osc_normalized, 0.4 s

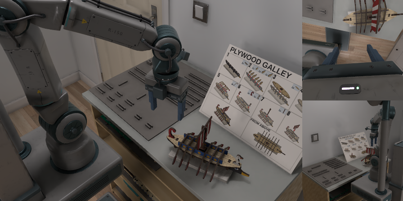R 285 -226 264, 1 0 -100, 25 -97 0, 80. Base. Camera -158 -674 840, 50 58 -65, 73 -68 -5

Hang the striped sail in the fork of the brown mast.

[-0.033, 0.037, 0.003, 0.000, 0.000, 0.000, -0.45, 0.000, 0.000, 0.000]
